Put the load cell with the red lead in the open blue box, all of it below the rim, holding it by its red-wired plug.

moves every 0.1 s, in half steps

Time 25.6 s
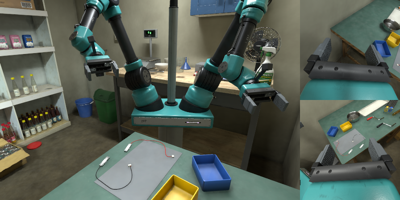C521 R456534412542534416410500456094 L600558382504531405400506498094

R500500500500500500460
R507504496500498502460
R518508489503494503460
R538516478506488507460
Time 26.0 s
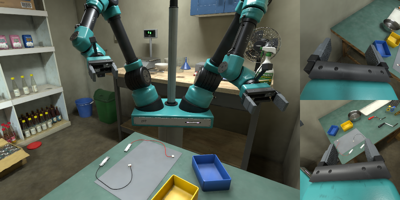C521 R458536411544536418412499453069 L600558382504531405400506498094

R558526469509482510464
R573534461509476512500
R580538457510474516500
R584542456512474516500
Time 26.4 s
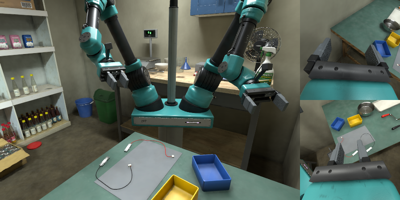C521 R475543402553547429422494438038 L600558382504531405400506498094

R582544457512472516500
R582548455512472516500
R580550457512472516500
R579552460512472516500
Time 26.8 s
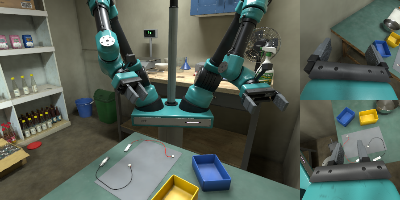C521 R493554392560559446438492422038 L600558382504531405400506498094

R579554460513474517500
R575558461511474518500
R571562462510472516500
R567570463512472516500
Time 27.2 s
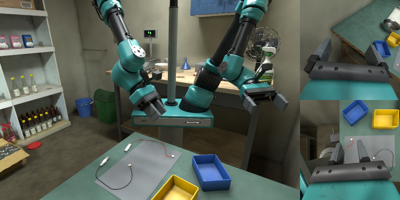C521 R509567384561571465457493410038 L600558382504531405400506498094

R562574468512474516500
R555580472512474516500
R544580477510476516500
R533580482510478514500
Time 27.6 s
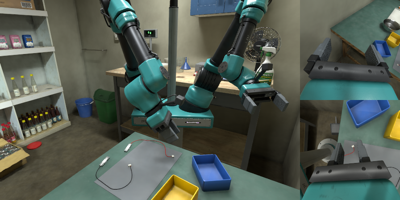C521 R521585378557580483476497403038 L600558382504531405400506498094

R520570491507480511500
R512556497506484509500
R504536499504490507500
R500520500
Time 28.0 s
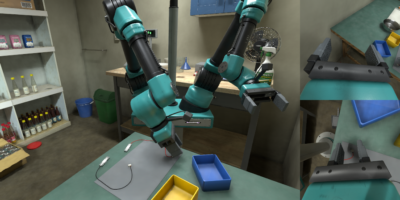C521 R523596377553584493486500401038 L600558382504531405400506498094

hold
R500502500500500500500
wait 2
R500502500
R500508500
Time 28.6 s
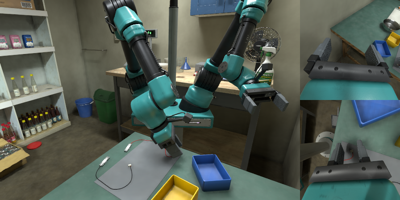C521 R523596377553584493486500401038 L600558382504531405400506498094

R498510499
R498510499
R500512498
R500512498
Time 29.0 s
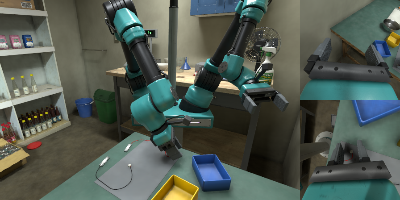C521 R522599377553584493486500401038 L600558382504531405400506498094

R498512499
R498512500
R498510500
R500500500
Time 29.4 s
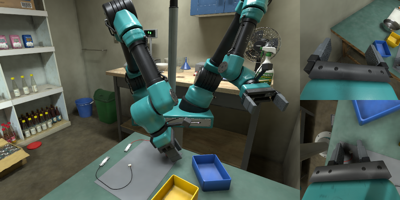C521 R522600377553584493486500401038 L600558382504531405400506498094

hold
hold
hold
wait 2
R500500500500500500462
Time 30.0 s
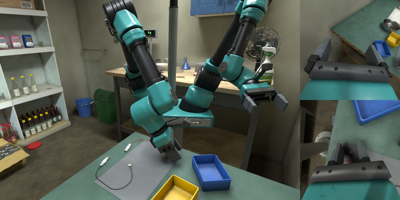C521 R522600377553584493486500401036 L600558382504531405400506498094

hold
hold
hold
hold
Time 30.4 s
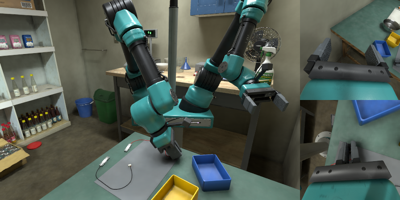C521 R522600377553584493486500401009 L600558382504531405400506498094

hold
R500496500
R498484500
R492468502
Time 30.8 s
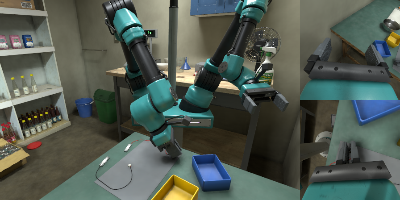C521 R522598377553584493486500401009 L600558382504531405400506498094

R483452504
R473438507502500500500
R459426510
R448424513
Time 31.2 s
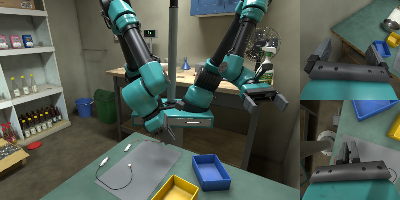C521 R514583378553584493486500401009 L600558382504531405400506498094

R440426515
R440430515
R440430515
R438428515
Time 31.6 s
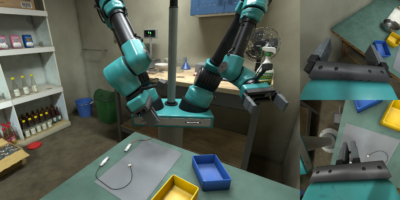C521 R501568382553584493486500401009 L600558382504531405400506498094

R438430515
R442428514500498500500
R446424514
R455424511
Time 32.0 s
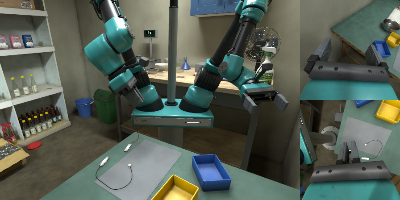C521 R488551385553584493486500401009 L600558382504531405400506498094

R467424508
R481428505
R492438502
R498446500
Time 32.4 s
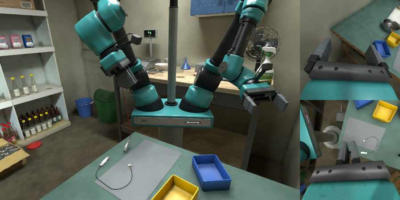C521 R484536386553585493486500401009 L600558382504531405400506498094

R501454498
R502458500500500498500
R500460500
R502460500
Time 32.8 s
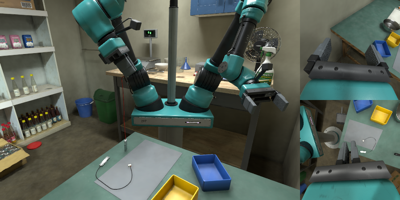C521 R484527386554584493486500401009 L600558382504531405400506498094

R511452493
R520444489
R527438483500502500500
R533440477500504500500
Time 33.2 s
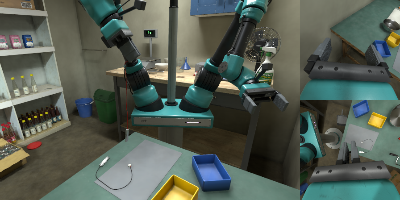C521 R489514383553584492485500401009 L600558382504531405400506498094

R545456472500504498500
R553472466500504498500
R563488462500506498500
R570498458500506498500
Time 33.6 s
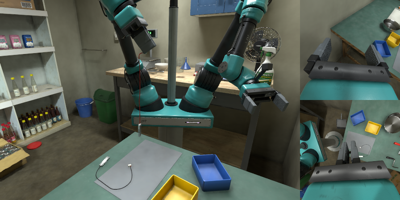C521 R501509375554584490481501402009 L600558382504531405400506498094

R577500452500508498500
R585500446500508498500
R587500445500508498500
R585500446500508498500
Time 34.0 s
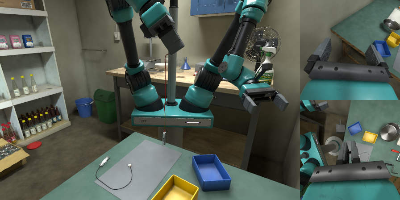C521 R520509363554583487475501403009 L600558382504531405400506498094

R585500446500508498500
R582500449498508499500
R575500453497508497500
R568500458499506496500
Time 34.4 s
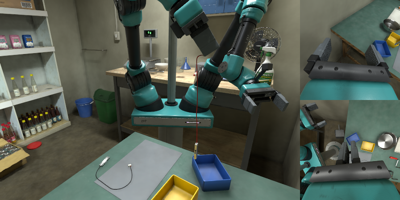C521 R537509353554582483470501405009 L600558382504531405400506498094

R559502463500506498500
R550508469
R541516473500504498500
R534522479
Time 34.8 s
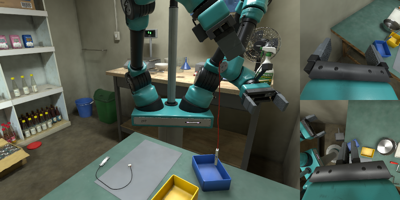C521 R548512346555582482467501406009 L600558382504531405400506498094

R525522484500502500500
R516520490500502500500
R507510494
hold
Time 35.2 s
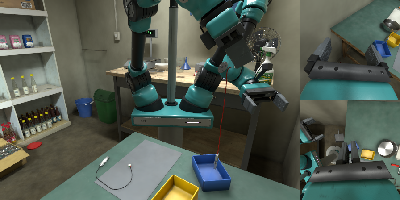C521 R551515344555582481466501406009 L600558382504531405400506498094

hold
hold
hold
hold
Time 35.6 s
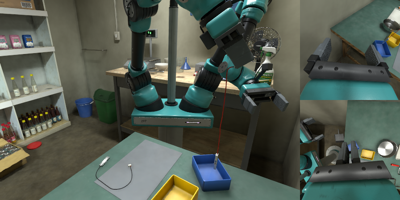C521 R551515344555582481466501406009 L600558382504531405400506498094

hold
R496518501498500500500
R493536504
R493544506498502500500
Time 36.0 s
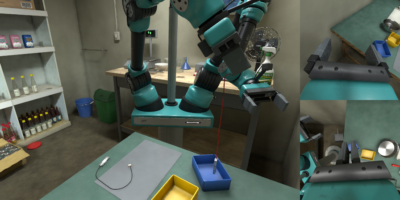C521 R550520345555581480466500406009 L600558382504531405400506498094

R497540511
R498536525
R498530540
R498524558
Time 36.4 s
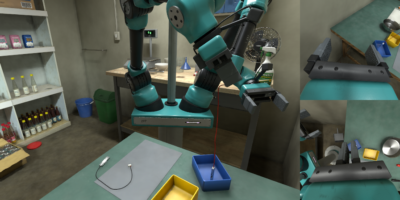C521 R549527351554581479466499406009 L600558382504531405400506498094

R497520571
R495516578
R493516578502500501500
R495514578
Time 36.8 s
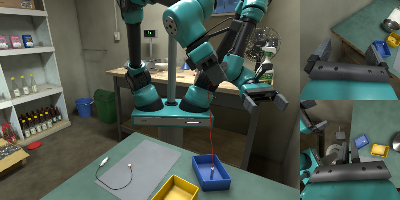C521 R548531368554582480466499406009 L600558382504531405400506498094

R496516573
R497522552
R499528523
R501534487
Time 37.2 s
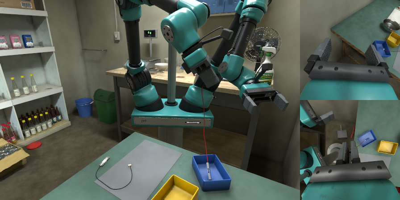C521 R548536377554582480466500406009 L600558382504531405400506498094

R501534456
R506528433
R508520418
R510516407
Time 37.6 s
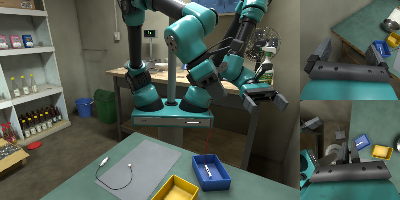C521 R549542362554582481466500406009 L600558382504531405400506498094

R510514401
R506518400
R502526401
R496534400
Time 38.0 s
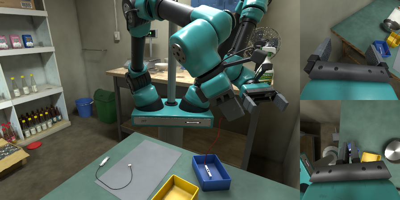C521 R550547340554582481466500406009 L600558382504531405400506498094

R495542406
R493554430
R494562460
R492568502
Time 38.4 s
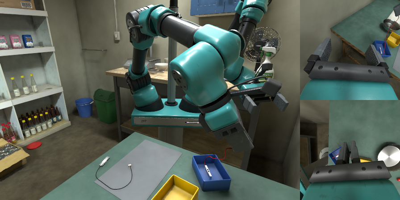C521 R549559327554582481466500406009 L600558382504531405400506498094

R494572541
R492566566
R493564580
R495556588
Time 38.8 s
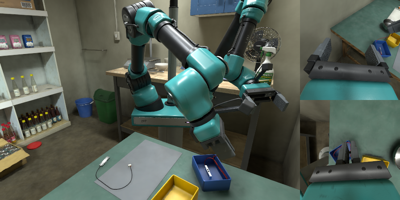C521 R547574342554582480466500406009 L600558382504531405400506498094

R498550591
R499544589
R499540587500500500500
R499536572
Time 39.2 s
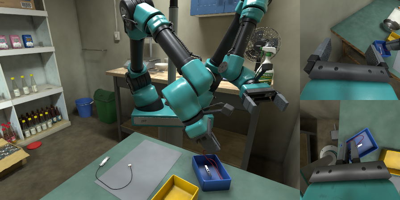C521 R547583361554581480466499406009 L600558382504531405400506498094

R499530556
R499520531
R499506513
hold
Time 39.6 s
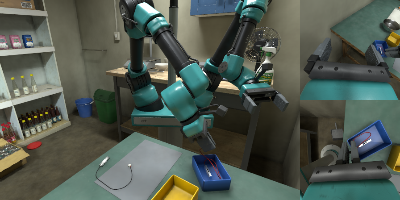C521 R547586367554582480466500406009 L600558382504531405400506498094

R500500500
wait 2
R497508470
R494516444
R495530448
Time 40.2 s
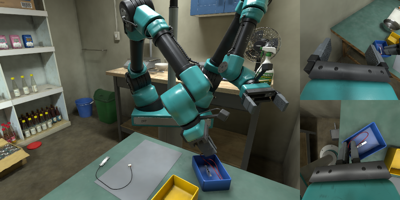C521 R546588361554582481466500406009 L600558382504531405400506498094

R498534467
R499534486
R499528496
R500518500
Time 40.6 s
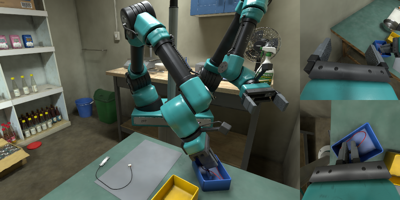C521 R546595357554582480466500406009 L600558382504531405400506498094

R500510500
hold
hold
hold
R500500500500500500510
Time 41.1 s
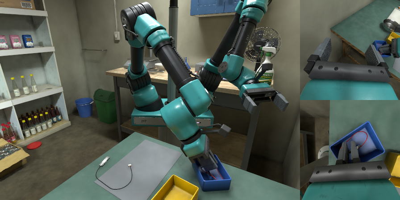C521 R546597357554582480466500406009 L600558382504531405400506498094

R500500500500500500509
hold
hold
R500492500
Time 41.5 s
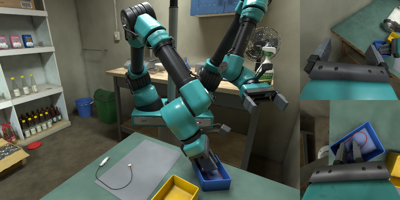C521 R546597357554582480466500406018 L600558382504531405400506498094

R500478500
R500456500
R499434502
R487418507
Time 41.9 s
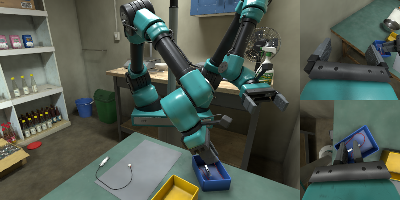C521 R546587357554582480466500406018 L600558382504531405400506498094

R472412511
R454414515
R441426521
R440440523
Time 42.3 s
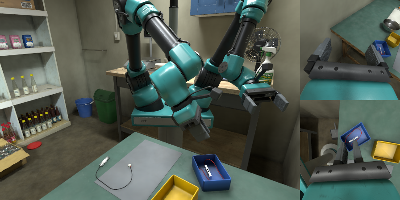C521 R537569360554582480466499406018 L600558382504531405400506498094

R453460518
R472476511
R487490505
hold
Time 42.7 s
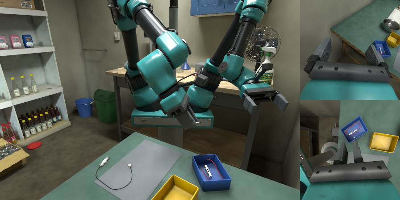C521 R529563363554582480466500406018 L600558382504531405400506498094

hold
hold
hold
hold
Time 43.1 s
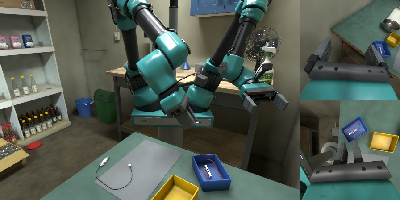C521 R529563363554582480466500406018 L600558382504531405400506498094

hold
hold
hold
hold
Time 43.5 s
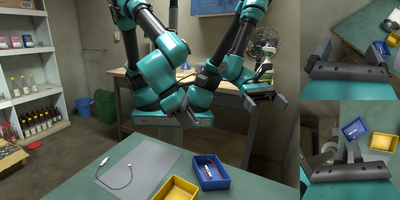C521 R529563363554582480466500406018 L600558382504531405400506498094

done
